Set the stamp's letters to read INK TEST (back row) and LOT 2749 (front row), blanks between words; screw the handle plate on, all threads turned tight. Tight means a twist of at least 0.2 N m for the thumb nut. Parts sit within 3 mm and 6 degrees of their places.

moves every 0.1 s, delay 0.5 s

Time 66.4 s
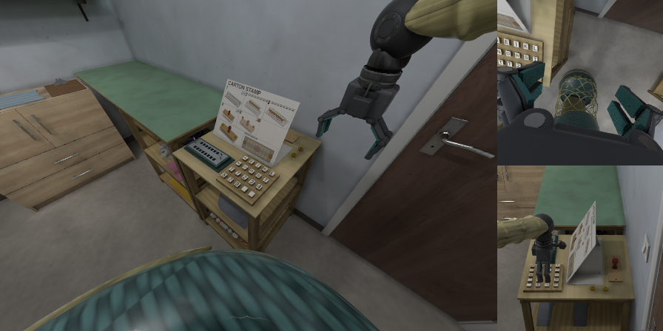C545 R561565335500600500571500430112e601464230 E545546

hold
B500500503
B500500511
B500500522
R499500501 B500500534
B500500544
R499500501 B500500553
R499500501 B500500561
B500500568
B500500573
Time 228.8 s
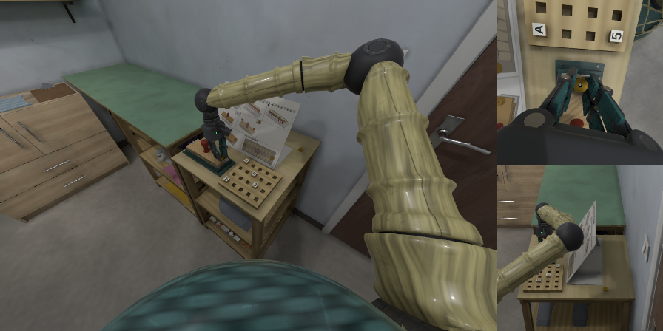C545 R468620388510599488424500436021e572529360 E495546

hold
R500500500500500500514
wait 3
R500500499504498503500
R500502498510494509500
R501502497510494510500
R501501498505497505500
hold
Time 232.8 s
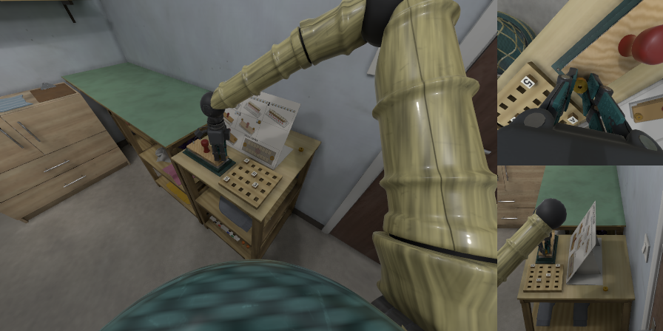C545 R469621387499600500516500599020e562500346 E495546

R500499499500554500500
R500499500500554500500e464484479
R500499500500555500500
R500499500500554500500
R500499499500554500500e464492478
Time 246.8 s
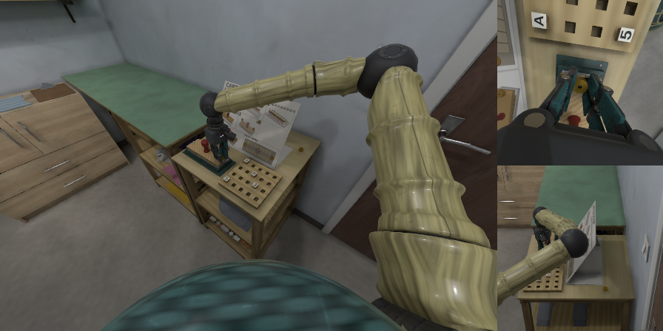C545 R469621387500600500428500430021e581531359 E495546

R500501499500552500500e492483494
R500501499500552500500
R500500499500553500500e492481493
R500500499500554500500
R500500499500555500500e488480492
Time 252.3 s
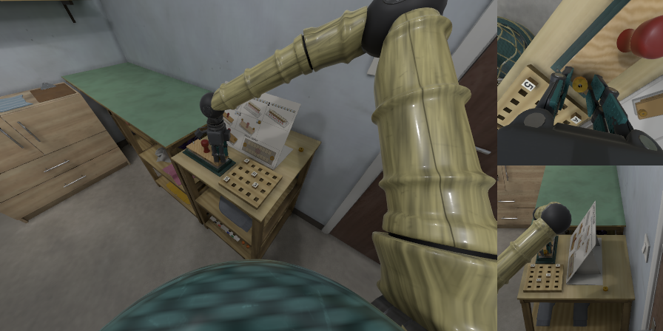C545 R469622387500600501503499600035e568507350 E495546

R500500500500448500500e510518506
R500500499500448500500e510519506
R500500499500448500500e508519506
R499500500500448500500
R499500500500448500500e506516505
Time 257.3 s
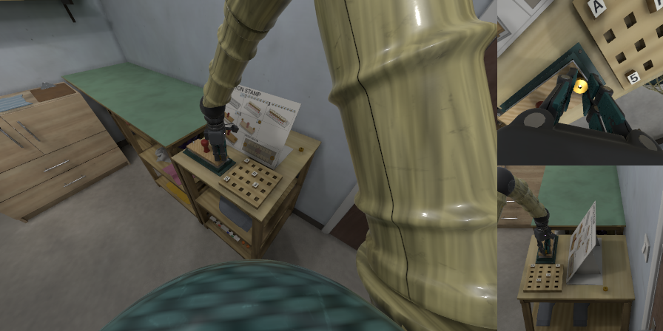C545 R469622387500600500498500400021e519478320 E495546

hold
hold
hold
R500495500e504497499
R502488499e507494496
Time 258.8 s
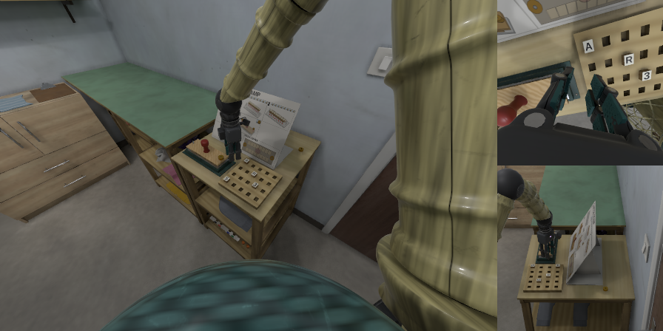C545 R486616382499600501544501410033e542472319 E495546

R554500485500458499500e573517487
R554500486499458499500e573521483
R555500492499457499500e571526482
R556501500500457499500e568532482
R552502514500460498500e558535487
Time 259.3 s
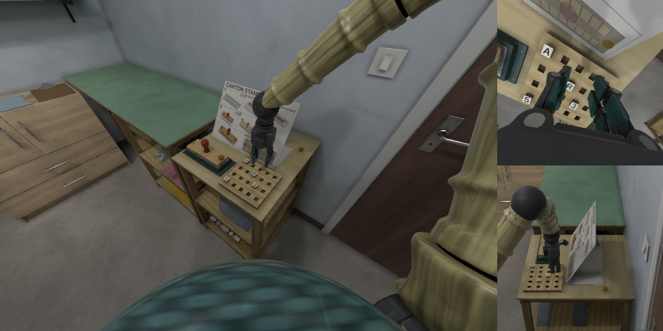C545 R516616374499600501595501469042e582474318 E495546

R546502528500465498500e543535495
R538501540499470499500
R532501546499475499500
R530502549500477499500e509523514
R529502549501478499500e507523515
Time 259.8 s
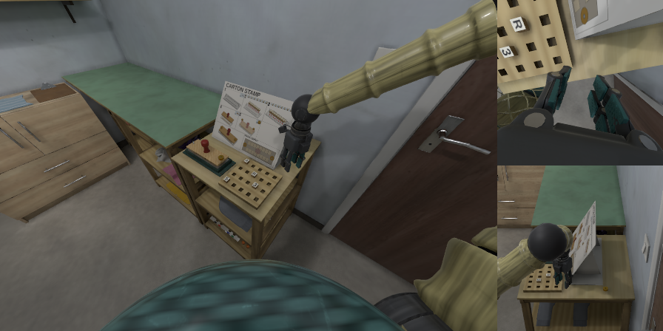C545 R545616369499600501588501548042e622487308 E495546

R527503549501478499500e503522517
R522505548501479499500e498521520
R509514541501485499500
R494522531501492500500
R488522520
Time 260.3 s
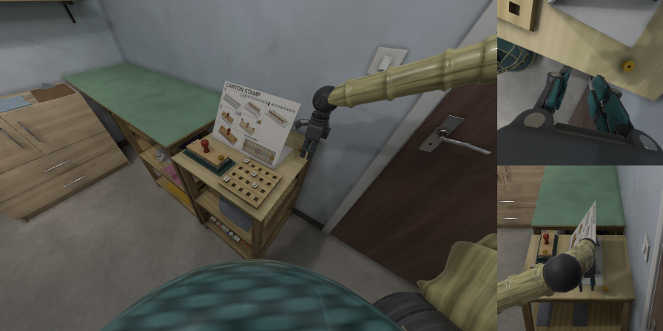C545 R566617389499600499549501587042e637504310 E495546

R489516512
R493508505
hold
hold
hold
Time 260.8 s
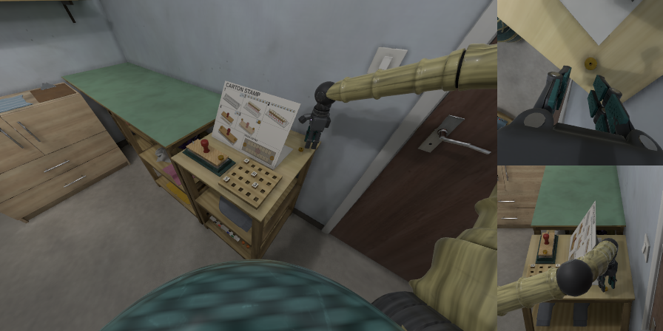C545 R574623411499600499519501598042e635514322 E495546

hold
hold
hold
R500500500
hold
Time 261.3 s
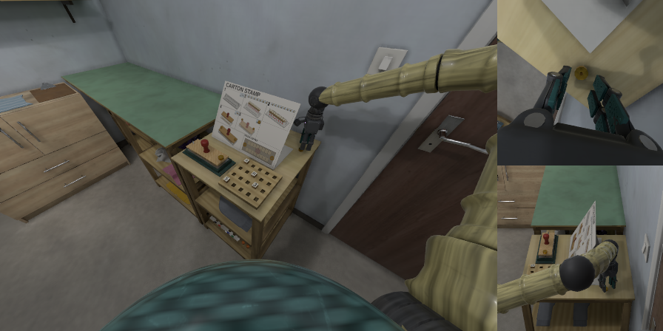C545 R571627415499600500519500598042e631516326 E495546

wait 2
R499503499
R499506499
R500511499
R500513499500500499495e500507504
R500512499e501507504
R499508500e500504503
R499503500e500501501
R499501499500499500477e500501500
hold
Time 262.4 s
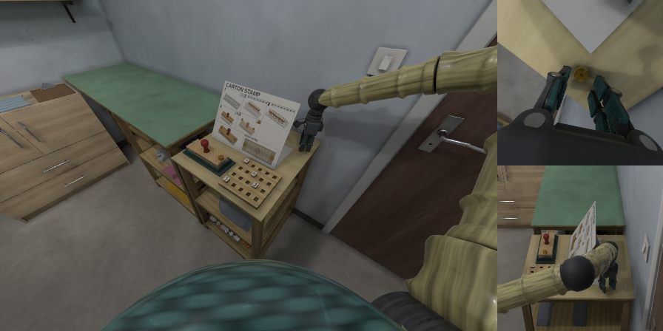C545 R571630414499600500519500598042e631516327 E495546

hold
R500499500
hold
R500498500
R500496500
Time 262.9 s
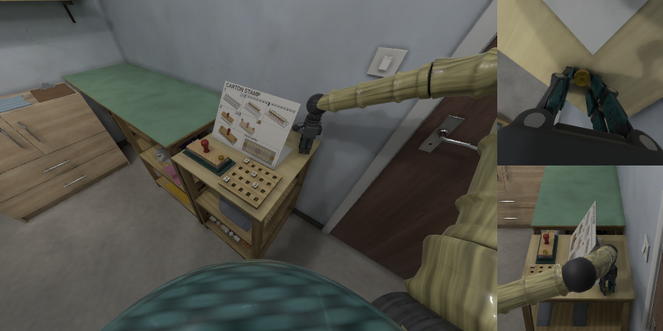C545 R571634414500600500518500598025e631519328 E495546

R500491499
R502485498
R510476491
R517469482
R513467471500496500500e525490468
R501470463499490500500
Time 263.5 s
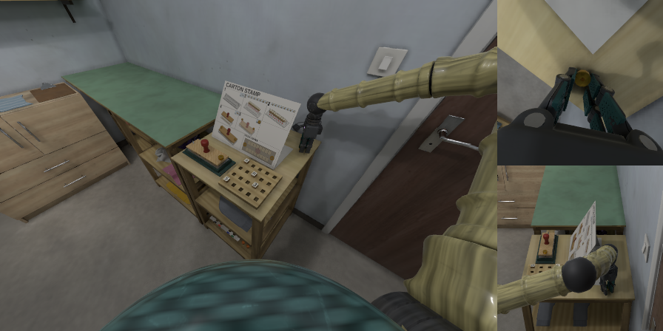C545 R571633414500600500518500598024e631518328 E495546

R484476459499485500500
R470481458499482500500
R464483458499481500500e501490489
R463483459499481500500e500491491
R463484460499481500500e497491494
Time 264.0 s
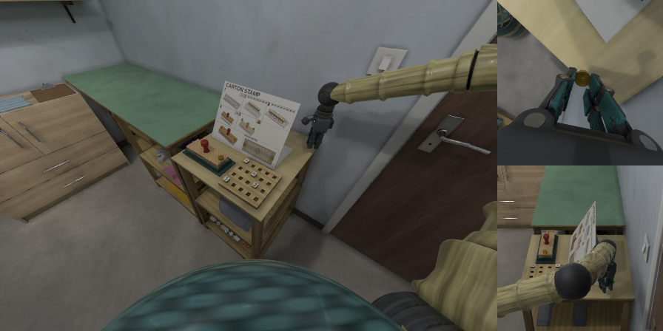C545 R576619405500600501514499599024e639513317 E495546

R460485462499479500500e493490499
R454485471499477500500e485488508
R449487481499475500500e476488518
R446492496499474500500e467491527
R445495508499474501500e462495533
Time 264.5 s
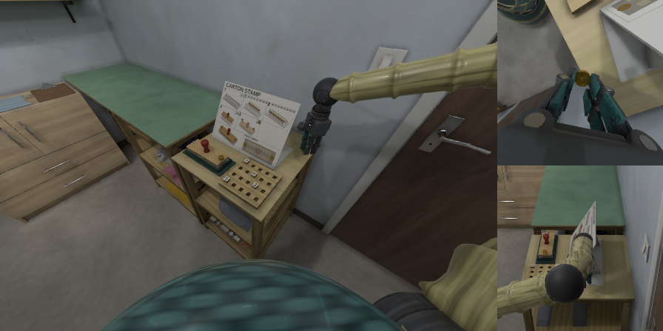C545 R560609383500600501481499598024e642507307 E495546

R444497516499475501500e460499536
R445499520500475501500e458502537
R446500522500475501500e458505535
R446499522500476501500e458507533
R446499522501476501500e458509531
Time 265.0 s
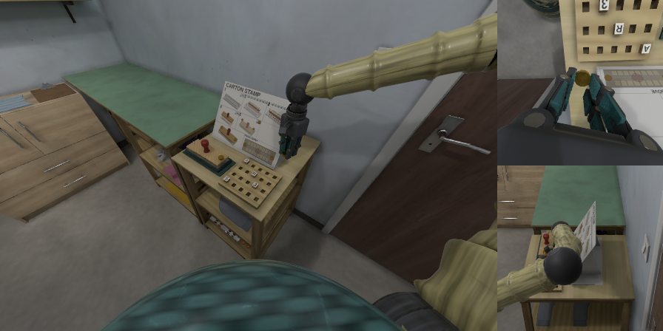C545 R535603373501600500440500580024e632501313 E495546

R446499522501475501500e458510530
R446499521500475501500e457512528
R446499521500475501500e456514526
R446499522501475501500e455515524
R446499522501476501500e455516523
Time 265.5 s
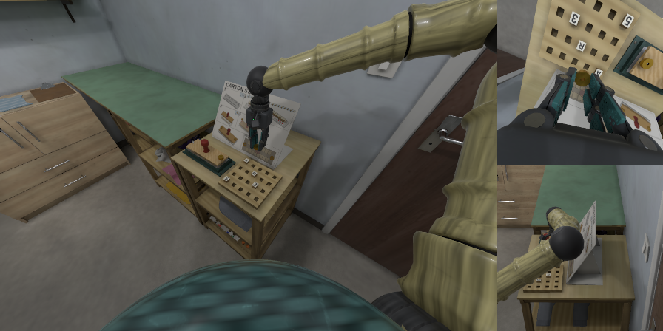C545 R506601384501600499411501545024e609502332 E495546

R446499521500476501500e454518521
R447499521500476501500e453519519
R446499521501475500500e451520517
R446500521501475500500
R447500521501476501500
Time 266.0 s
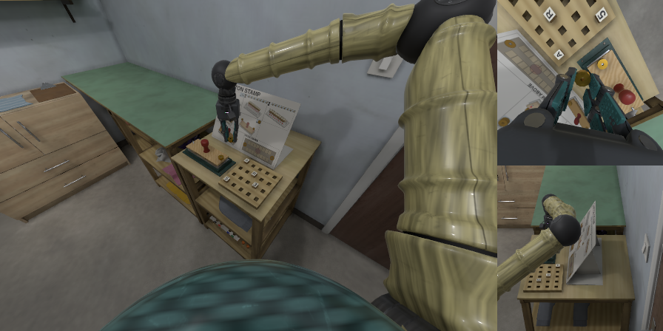C545 R478600396500600500400500501024e585508347 E495546

R448501521501476501500
R453509519501478501500e452526508
R460519515501482500500e459529507
R474531510501489500500
R487536505501494501500
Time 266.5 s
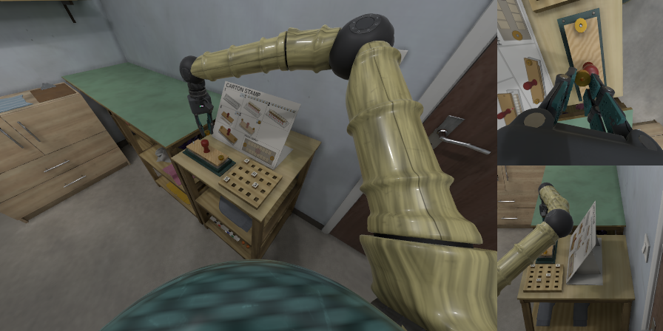C545 R450600408501600499410500457024e559518357 E495546

R496531501
R499521500
R499510499
hold
hold
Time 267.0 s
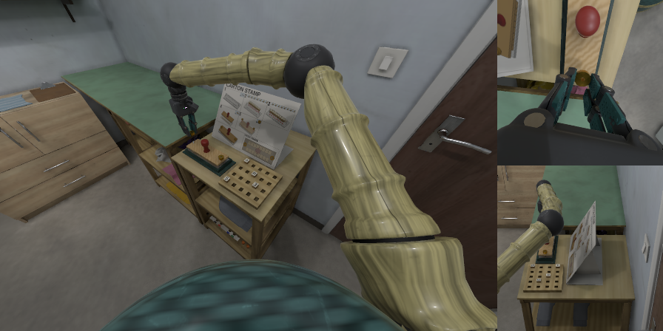C545 R431609416501600500428500431024e536531361 E495546

hold
hold
R497501505
R494502508
R495503507
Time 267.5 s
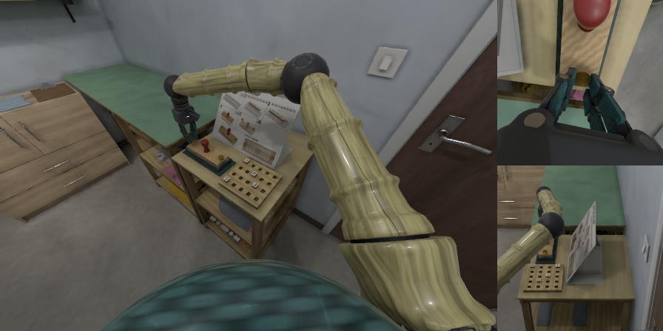C545 R430617416500600500428500430024e535535363 E495546

R497503505
hold
hold
hold
hold
R500500500
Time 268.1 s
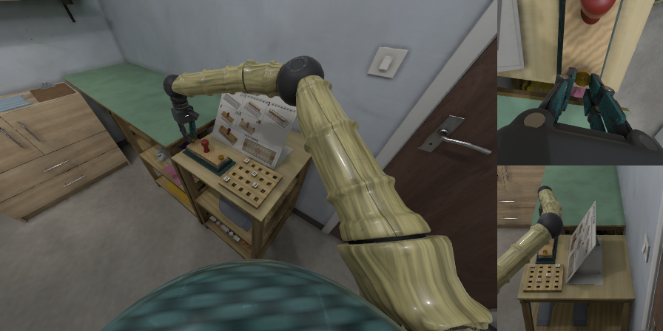C545 R428618419500600500429500430024e532537362 E495546

R500501500
R500502500
R500503500
R500504500e501505502
R500504499
R500504500
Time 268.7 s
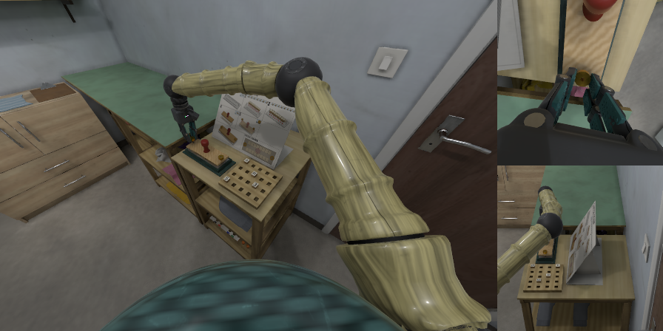C545 R428618420500600500428500430024e531538363 E495546

R500503500
R500503500
R500502500
hold
hold
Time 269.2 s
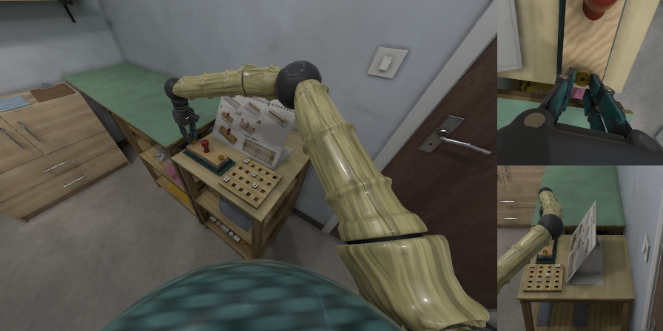C545 R428621420500600500428500430024e532540363 E495546

R500502500
R500504500500501500500
R500505500
R500500500
hold
R500500500500499500500
hold
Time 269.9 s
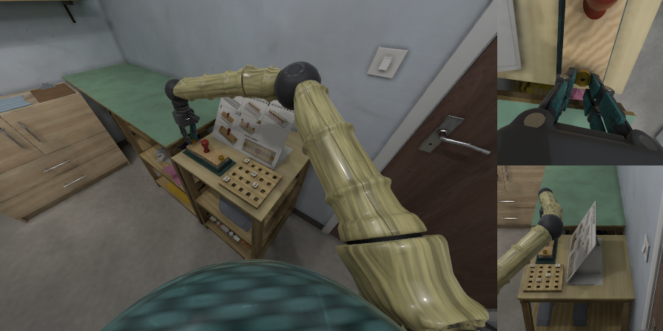C545 R428622420500600500428500430024e532540363 E495546

hold
hold
R500500500500500500511
hold
hold
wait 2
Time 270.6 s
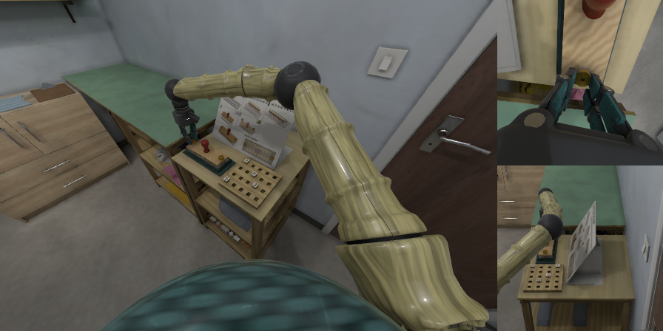C545 R428622420500600500428500431023e531540363 E495546

R503499497
R505499495
R506498494
R505498494
R503499497
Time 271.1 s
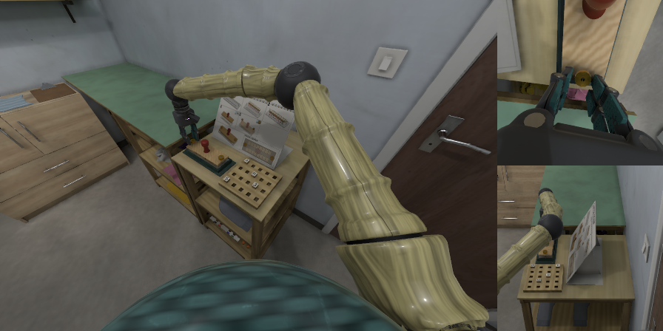C545 R428622420500600500428500431035e531540363 E495546

hold
hold
hold
hold
R499500499
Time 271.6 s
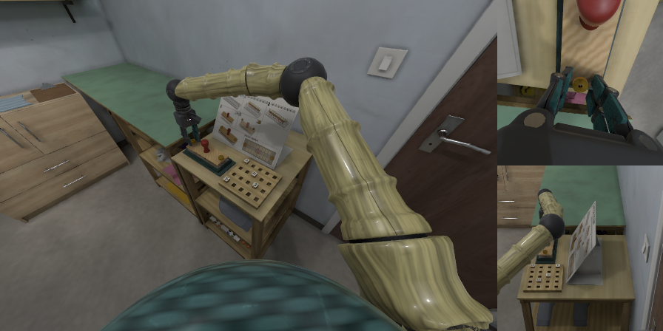C545 R431621417500600500428500431035e535538363 E495546

R499500499500500499479
R500500499
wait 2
R500500499499502500500
R500500499500509500500
R500501499500518500500
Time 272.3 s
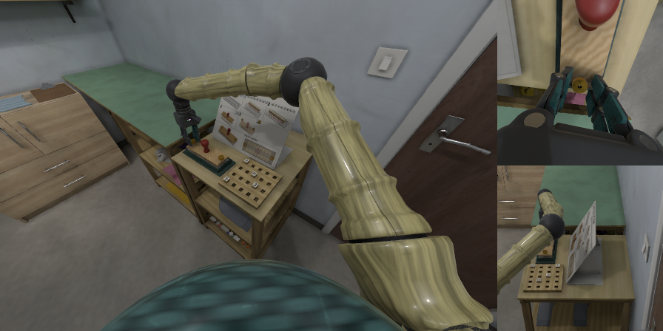C545 R430621417500600500428500431033e534538363 E495546

R500501499500532500500e498495498
R500501499500545500500
R500501499500551500500
R500501499500552500500e493487494
R500500499500553500500
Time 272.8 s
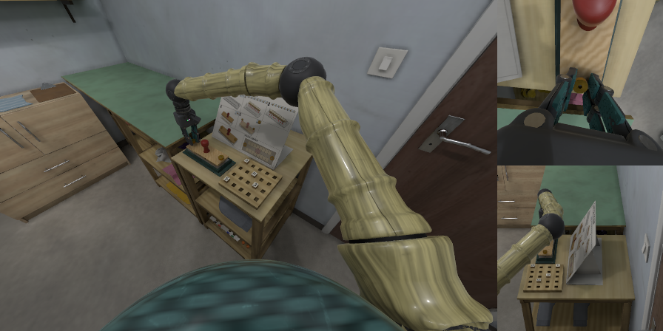C545 R431621417501600500424500435022e534537363 E495546

R500500499500554499500e491486493
R499500499500555499500
R499500499501554499500e489486492
R499500499501554499500
R500500499500554500500
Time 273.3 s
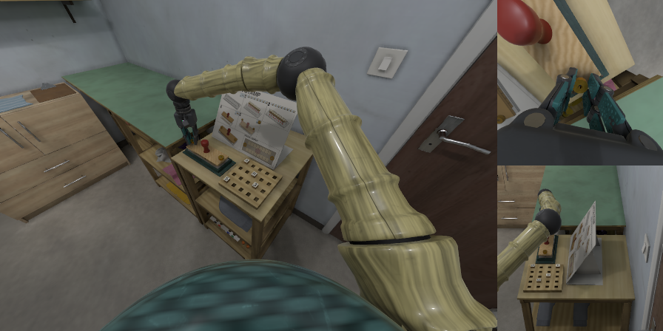C545 R431621417500600499400500510022e531532361 E495546

R500500499500554500500
R499500499500555499500e485485488
R499500499500555499500
R499500499500554499500
R499499499501554499500e482486487
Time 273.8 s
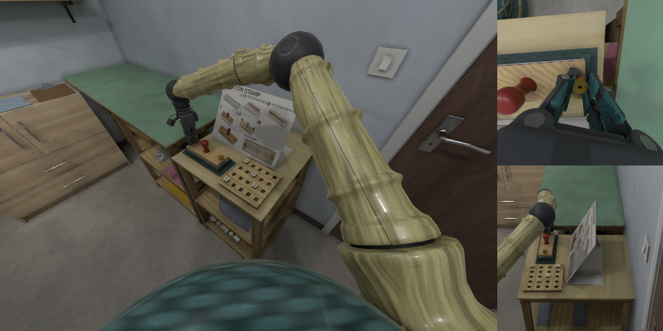C545 R430622417500600500457501590022e526524356 E495546

R499499499501555499500
R499499499500555500500
R499499499500554500500
R499499499500554499500
R499499499500554499500e479492484
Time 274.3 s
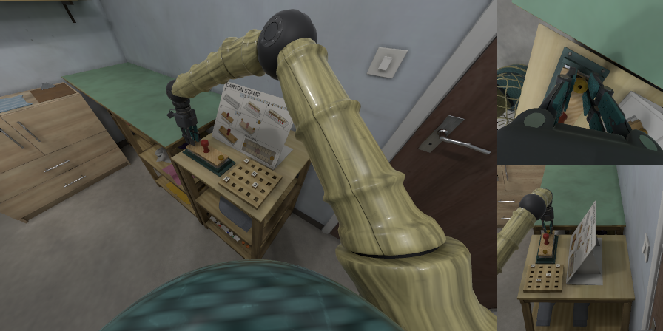C545 R431622417500600499555501584022e517516350 E495546

R499499499501551499500
R499499499501548500500e487495490
R499499499500546500500e498499498
R499499499500545500500e499500500
R499499499500545500500e500500500
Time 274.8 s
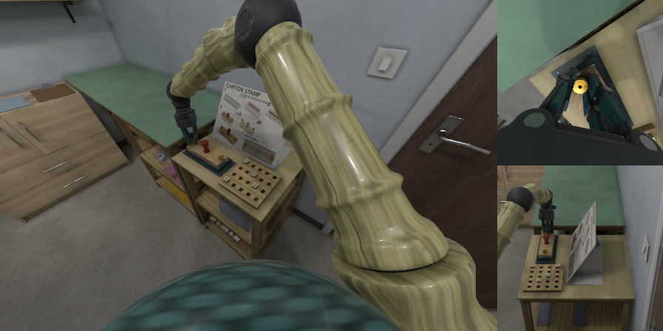C545 R431622417500600499600500496022e506510342 E495546

R499499499500545500500e502500501
R499499499500545500500e500500500
R499499499500533500500e500500500
R499499499500515500500
hold
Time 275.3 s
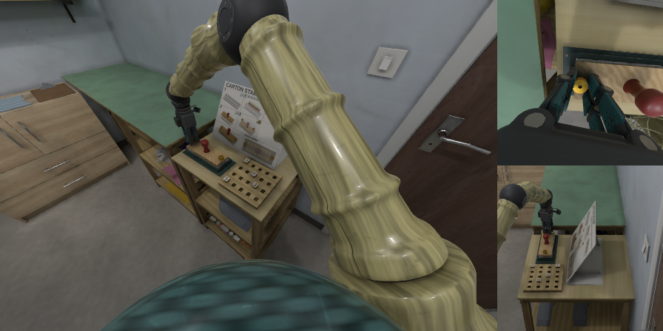C545 R431622417500600499558499418022e501508338 E495546

R499499499500500500500
R499499499500499500513
hold
hold
hold
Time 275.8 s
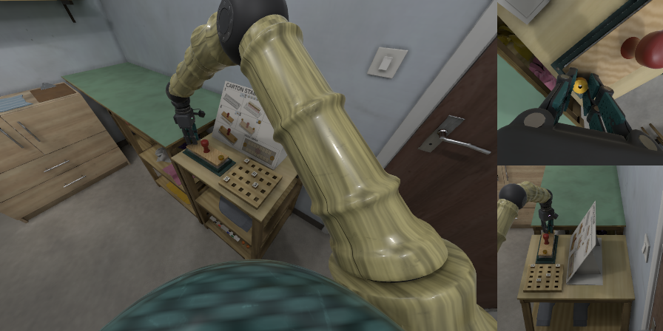C545 R431622417500600499497499400022e501508338 E495546

hold
R500500500500487500500e515505511
R500500500500466500500e527509519
R501500501500452500500
R501499500500448500500e522511516
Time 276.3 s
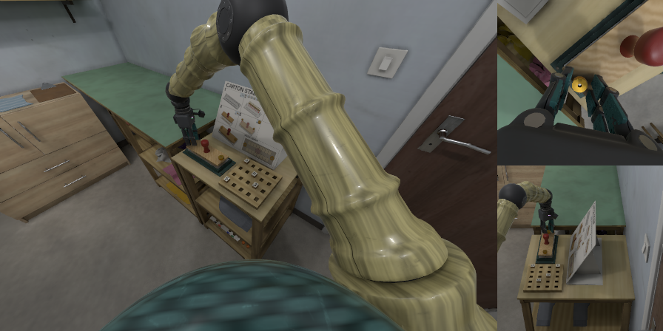C545 R431622417500600499497499400035e501508338 E495546

R499500499500448500500
R500500500499449500500
R501501500499448500500e518514515
R500500500500448500500
R500500500500450500500e517514512
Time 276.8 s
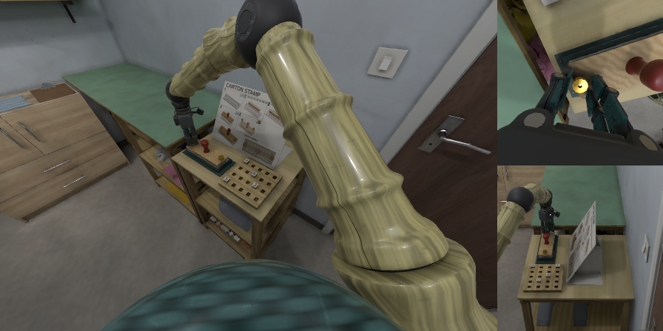C545 R430622417501600500540500408035e509510344 E495546

R500500500499453500500
R500500500499454500500
R500500500500452500500
R500500499500449500500
R500500499499448500500
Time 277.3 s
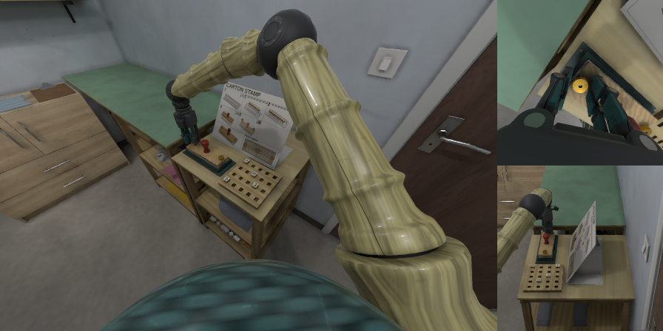C545 R431622417501600500598499483035e519517351 E495546

R500501500499449500500
R500501500500448501500e513515509
R500499500500448501500
R500500500500449500500e509516508
R500500500500449500500
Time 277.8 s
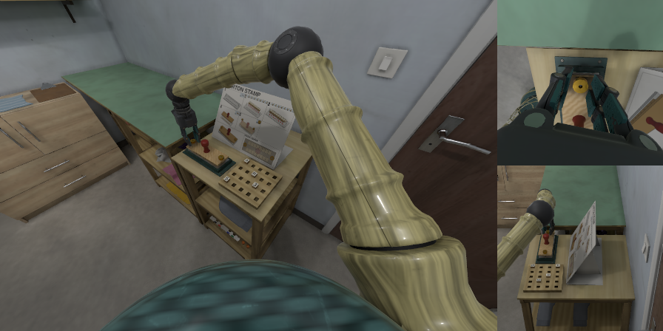C545 R431621417501600500573500568035e526524356 E495546

R500501499499448500500
R500500500500448500500e506514506
R499500499500448500500
R500500500500448500500e506514505
R500500500500449500500
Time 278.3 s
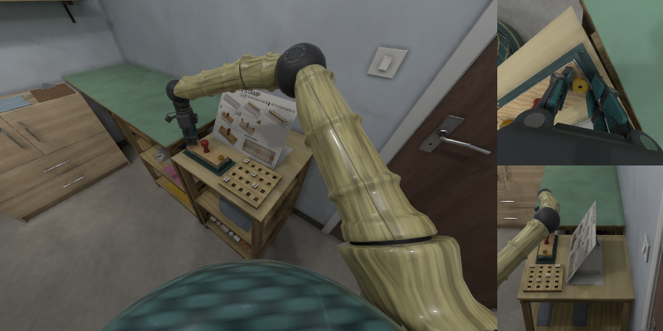C545 R430621417500600500485500599035e531531360 E495546

R500501500499449500500e505513504
R500500499499448500500
R500501499500448500500e505513504
R500500500500448500500
R500500500499456500500
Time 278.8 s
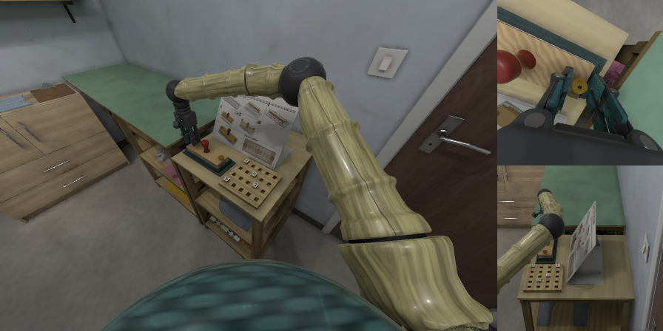C545 R430621417501600500409501542035e535539363 E495546

R500500500500477500500
R500499500500493501500
R500499500
R500500500500500500479
hold
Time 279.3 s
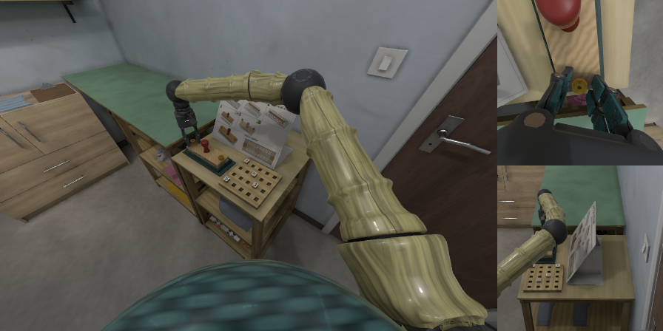C545 R430622417501600500415500448035e537545365 E495546

hold
hold
R500499499500504500500
R500500499500511500500e501500500
R500500499500522500490
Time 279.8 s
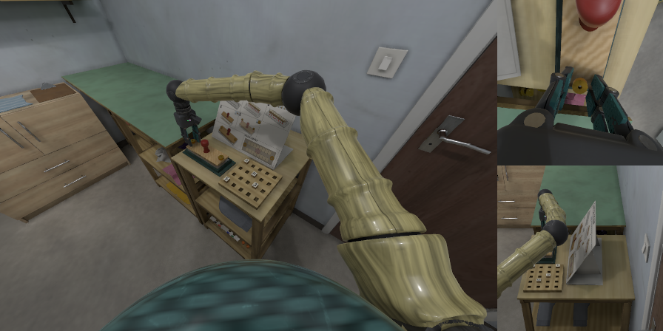C545 R430622417500600500428500431030e537545365 E495546

R500500499500537500500e498495499
R500500499500547500500
R500500499500551500500e496490497
R500500499500552499500
R500500499500552499500e495489496
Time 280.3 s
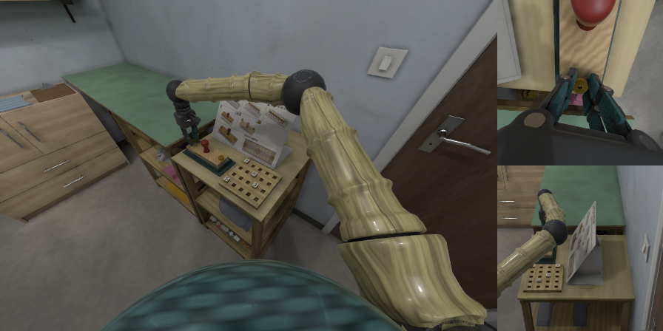C545 R431622417500600500423500436022e537545365 E495546

R500500499501552499500
R500500499500552499500e493489496
R500499499500552499500
R500499499500552500500e493487495
R500499499500552500500
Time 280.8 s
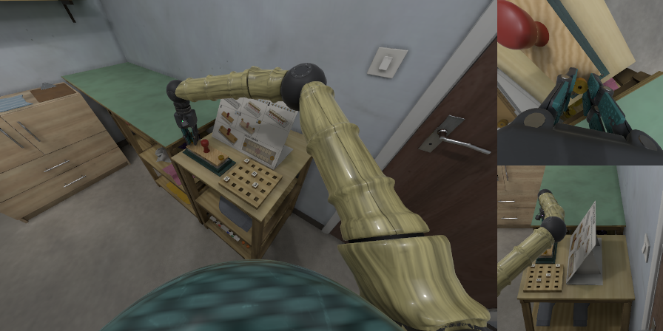C545 R431622417500600499401500515021e535540364 E495546

R500499499500552499500e491487494
R500499499500553499500
R500499499500554499500e490485492
R500499499500554499500
R500499499500555499500e488485491
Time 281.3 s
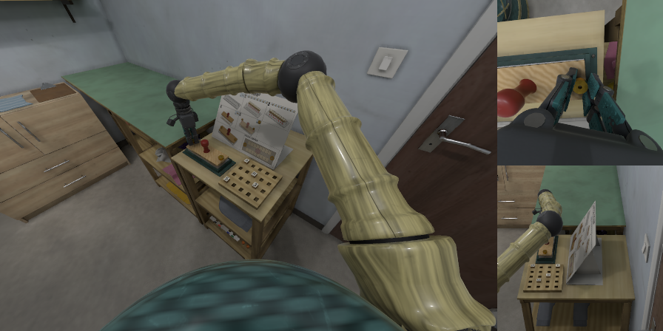C545 R431622417500600499458500591021e532534361 E495546

R500499499501554499500
R500499499500554499500e486484489
R499499499500555499500
R499498499500555499500e484486488
R499498499501554499500
